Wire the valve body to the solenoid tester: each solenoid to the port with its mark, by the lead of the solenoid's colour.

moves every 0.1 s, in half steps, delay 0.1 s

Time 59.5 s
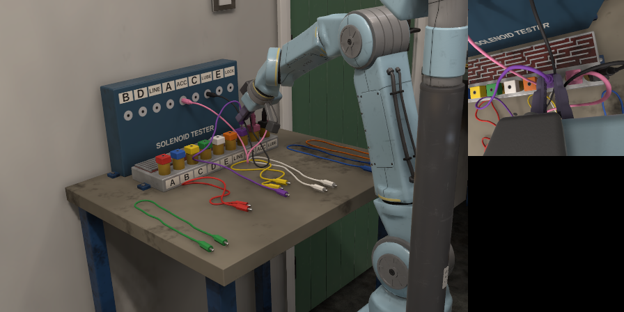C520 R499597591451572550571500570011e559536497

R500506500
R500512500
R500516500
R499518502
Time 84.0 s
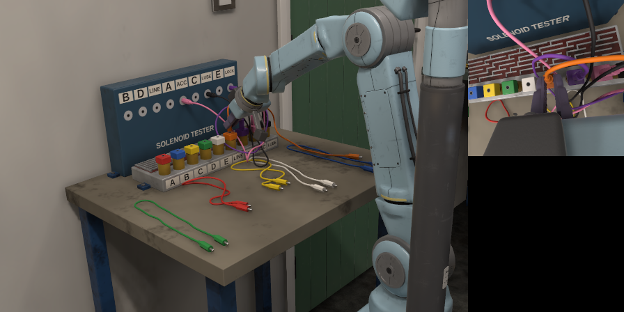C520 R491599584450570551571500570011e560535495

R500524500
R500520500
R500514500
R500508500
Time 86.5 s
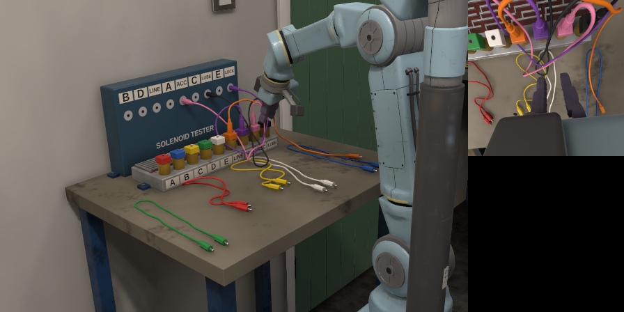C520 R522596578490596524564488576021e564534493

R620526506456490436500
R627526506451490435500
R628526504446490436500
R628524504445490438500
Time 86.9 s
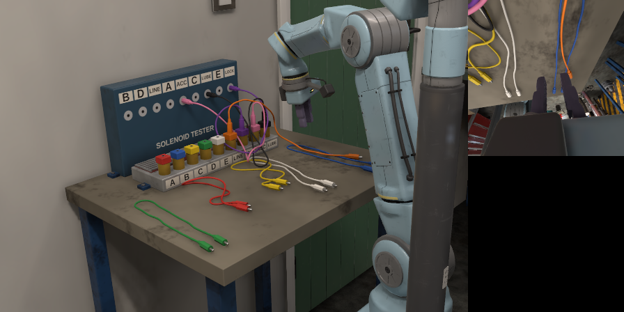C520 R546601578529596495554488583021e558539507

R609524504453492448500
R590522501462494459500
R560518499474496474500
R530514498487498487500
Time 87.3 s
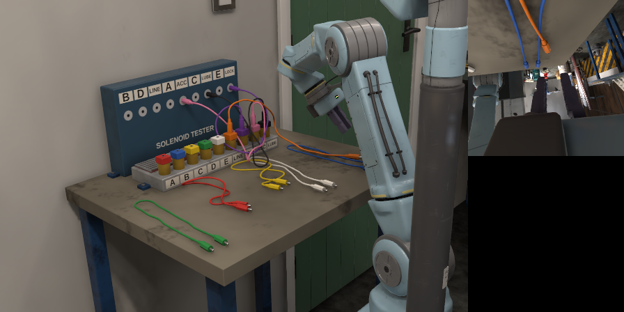C520 R568605578559574469548499588021e554544518

R514508497
R506504499
hold
hold
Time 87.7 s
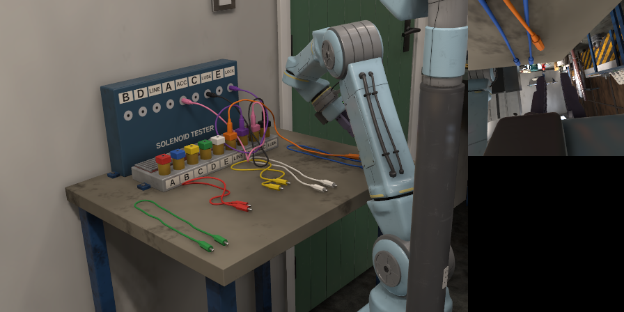C520 R570607578562571467547500588021e554544519

hold
R502500501500502500500
R505500503500506500500
R519496508500518500500
R534492510500532500500
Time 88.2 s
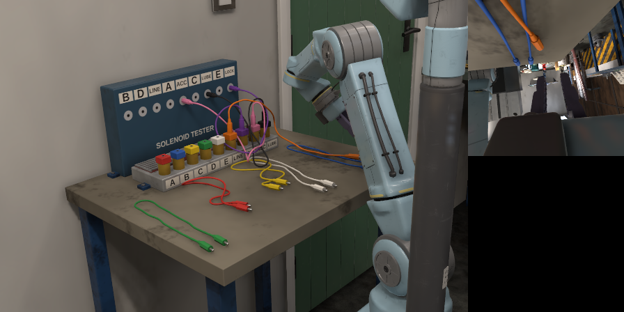C520 R571606578561571465550500586021e554545521

R545496512500538500500
R542500508498536499500
R533504505498526499500
R517508499500512500500
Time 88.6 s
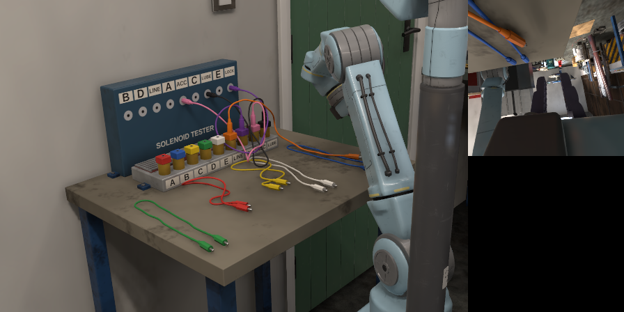C520 R580606580550571450571500570021e557549527

R507506497
hold
R501500498
hold
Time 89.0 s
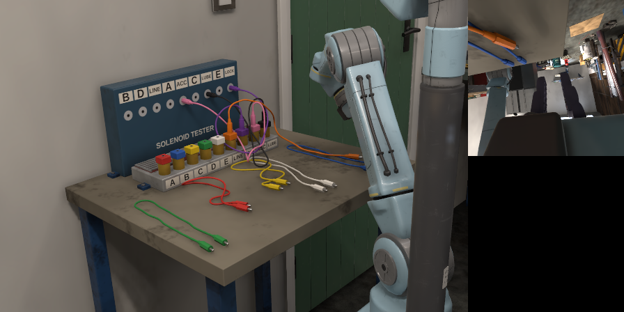C520 R582607579548571448573500568021e557549527

hold
hold
R497500501
R490498501500496500500
R470496502500488500500
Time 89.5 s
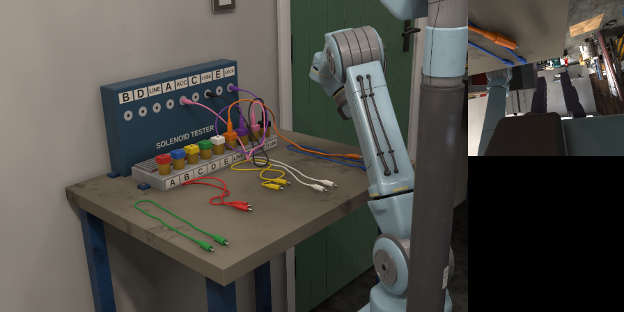C520 R581607579549571449572500569021e557548527

R446492503500480500500
R416490505500468500500
R400492507502460501500
R406498506500460500500
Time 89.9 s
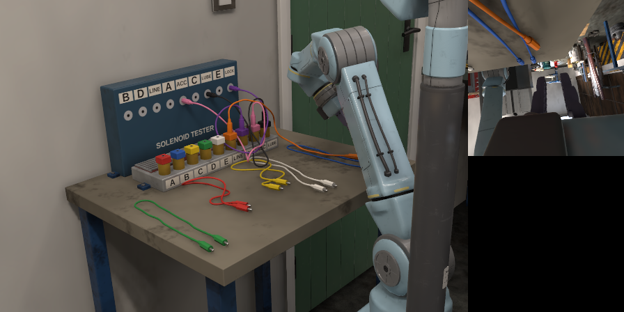C520 R564605581558571461555500583021e550548524

R430504502498468499500
R460508500500480500500
R485508497500492500500
hold
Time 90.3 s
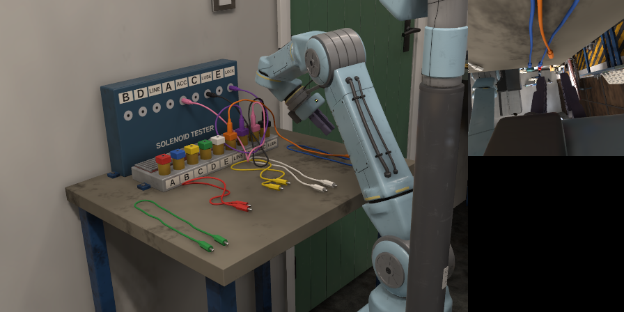C520 R554606581564571471541500591021e546548522

R500504500
hold
hold
hold
R504504498500500500497
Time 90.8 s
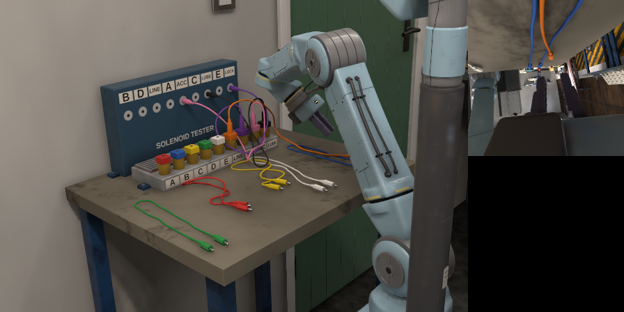C520 R554606581564571471541500591021e546548522

R512510496
R531524489
R547538483
R552546479
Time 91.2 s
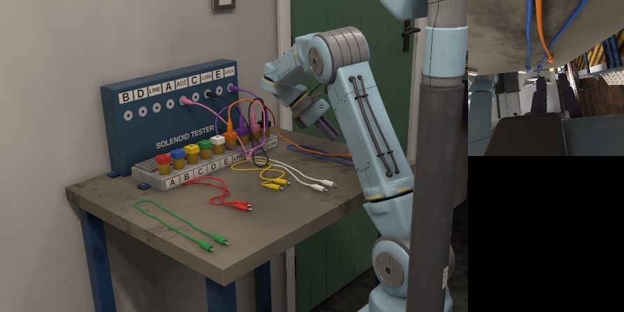C520 R560612579564571471541500591018e549547521

R547548483
R533540490
R518530495
R508518498
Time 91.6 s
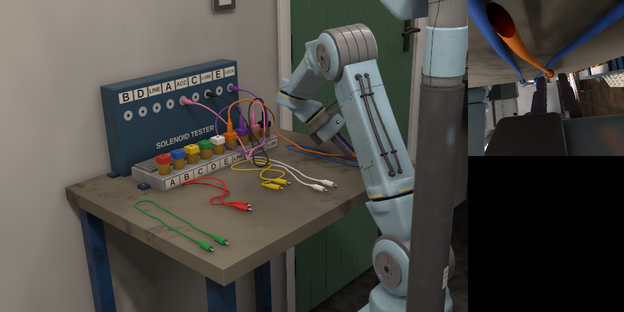C520 R568620576564571471541500591018e552546521

hold
hold
hold
R504508500500500500482
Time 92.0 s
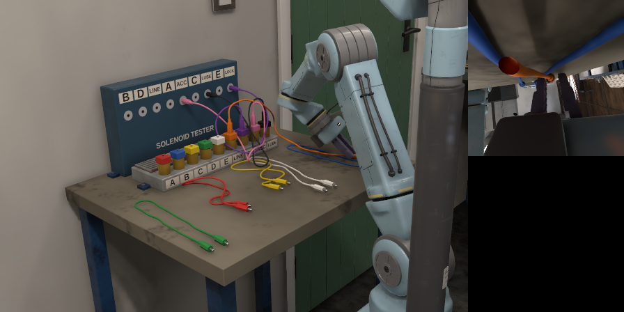C520 R568620576564571471541500591018e552546521

hold
hold
hold
hold
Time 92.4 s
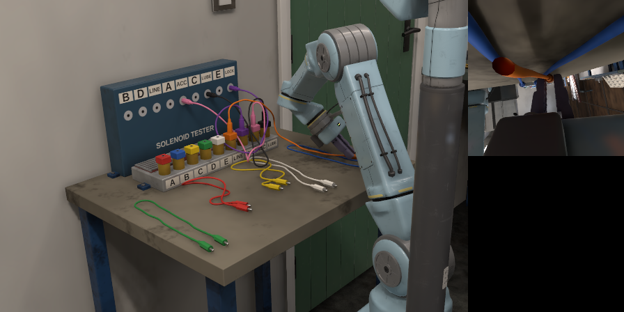C520 R568620576564571471541500591011e552546521

hold
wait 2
R504506500
R503502499
R503488499
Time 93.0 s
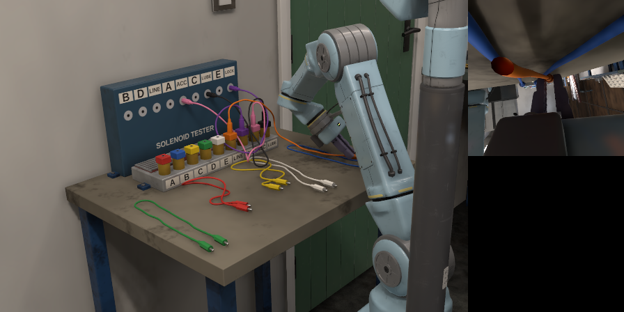C520 R568620576564571471541500591011e552546521

R498472496504504500500
R480452490515516503500
R462438485527530506500
R440434475544548509500
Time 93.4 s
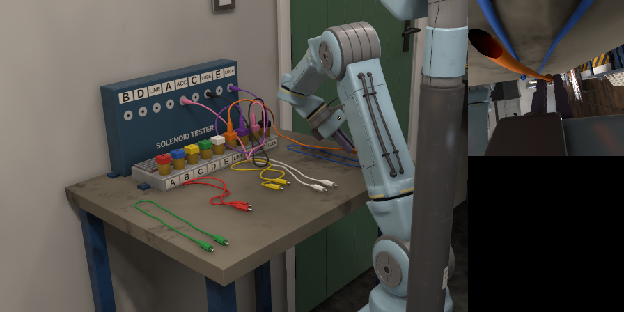C520 R565613575561574472548494587011e553543515

R425438468555560511500
R421442468559564512500
R422446469559566512500
R421448471553564513500
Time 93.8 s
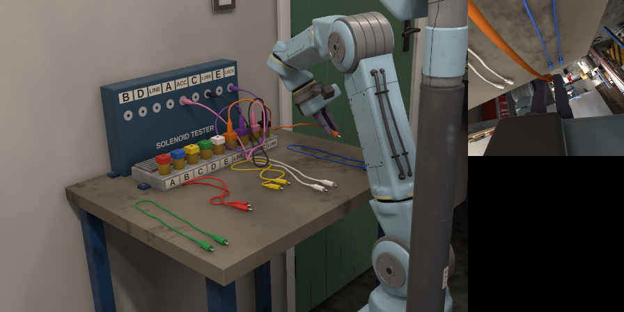C520 R549599569544588483581470550010e557537502

R419450474547564516500
R415450476542568520500
R414452478537570524500
R412454481532572528500
